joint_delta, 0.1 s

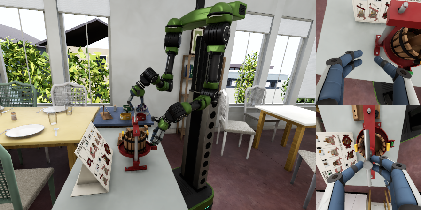R joints -38 10 103 -37 -86 -132, 508 11 1084, 8 -5 -100, -95 30 -9, 16, tips 0 -19 145, 12 15 147, -12 14 146. L joints 14 -9 97 46 -89 45, 480 208 942, 48 -11 -87, -31 -95 -5, 27, tips 0 23 145, 12 -22 147, -12 -21 146. Torso joints 819. Base. Camera 900 920 1386, -51 -82 -27, -86 51 5

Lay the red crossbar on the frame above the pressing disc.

R500500499501499500520t500486500i500515500m500516500 L500500501500500501501i500499500m500500500 B500500500
